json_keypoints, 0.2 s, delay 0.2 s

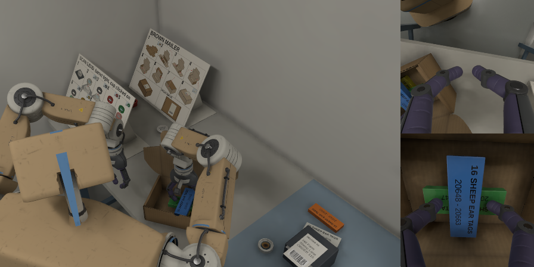R 447 -90 850, 0 0 -100, -3 100 0, 61, tips 0 -42 146, 0 35 147. L 384 118 931, 0 0 -100, 33 94 0, 12, tips 0 15 146, 0 -14 147. Base. Camera -470 -447 1983, 72 24 -65, 31 -95 0
{"right": {"points": [447.1, -89.8, 969.6, 448.3, -130.5, 849.6, 446.1, -49.3, 849.6], "thumb": [0.0, -42.5, 146.2], "index": [0.0, 35.3, 147.0]}, "left": {"points": [384.3, 117.5, 1050.5, 389.5, 133.0, 930.6, 378.7, 102.6, 930.5], "thumb": [0.0, 15.0, 145.9], "index": [0.0, -13.9, 146.6]}, "base": [0.0, 0.0, 0.000]}

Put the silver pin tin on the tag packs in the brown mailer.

{"right": {"points": [447.1, -89.8, 969.6, 448.6, -142.3, 849.6, 445.8, -37.4, 849.6], "thumb": [0.0, -51.5, 146.2], "index": [0.0, 50.3, 147.0]}, "left": {"points": [384.3, 117.4, 1050.6, 389.6, 133.2, 930.6, 378.6, 102.3, 930.5], "thumb": [0.0, 15.7, 145.8], "index": [0.0, -13.8, 146.2]}}
